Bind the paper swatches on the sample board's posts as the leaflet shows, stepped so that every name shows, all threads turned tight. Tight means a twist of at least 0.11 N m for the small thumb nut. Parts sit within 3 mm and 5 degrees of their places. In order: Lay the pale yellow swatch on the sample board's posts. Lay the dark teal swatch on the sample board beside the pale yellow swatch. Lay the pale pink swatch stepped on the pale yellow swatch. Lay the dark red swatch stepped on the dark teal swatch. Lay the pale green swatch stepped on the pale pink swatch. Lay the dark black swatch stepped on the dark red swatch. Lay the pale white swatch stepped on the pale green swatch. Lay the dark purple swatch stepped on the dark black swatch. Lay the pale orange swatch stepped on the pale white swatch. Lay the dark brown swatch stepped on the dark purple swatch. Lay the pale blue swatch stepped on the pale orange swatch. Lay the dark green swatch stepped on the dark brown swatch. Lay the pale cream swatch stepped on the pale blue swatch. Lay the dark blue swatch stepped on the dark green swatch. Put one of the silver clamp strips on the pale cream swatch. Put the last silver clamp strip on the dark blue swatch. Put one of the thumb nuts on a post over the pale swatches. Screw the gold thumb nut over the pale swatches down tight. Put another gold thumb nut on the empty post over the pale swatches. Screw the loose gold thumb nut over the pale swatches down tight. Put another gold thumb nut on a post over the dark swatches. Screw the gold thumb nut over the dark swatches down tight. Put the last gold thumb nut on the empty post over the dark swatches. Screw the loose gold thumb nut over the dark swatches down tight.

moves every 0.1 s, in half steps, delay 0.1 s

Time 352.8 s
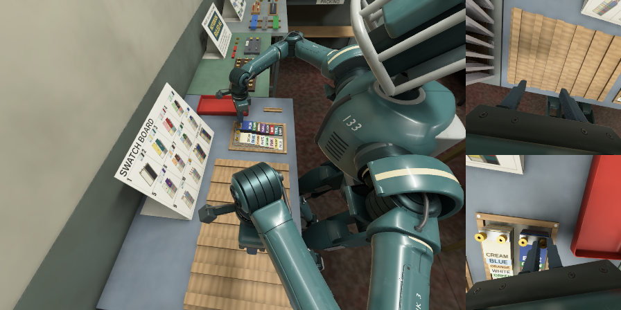C552 R501668431500600500493500600015e557607480 L506623289500600500512500599066e541595228

R500500500500608500500
R500500500498610501500
R500500500498610501500e500498500
R500500500500610500500
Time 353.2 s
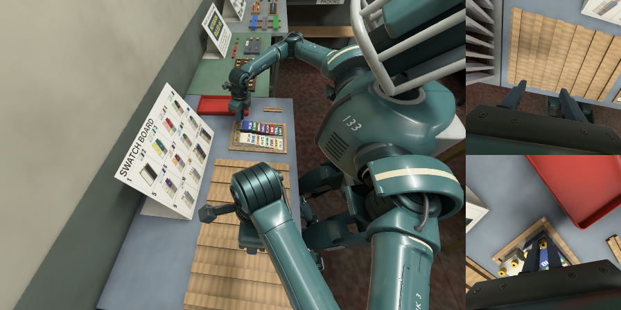C552 R501668431500600500569500572015e557608480 L506623289500600500512500599066e541595228

R500500500500608500500
R500500500500608500500
R500500500500610500500
R500498500498610501500
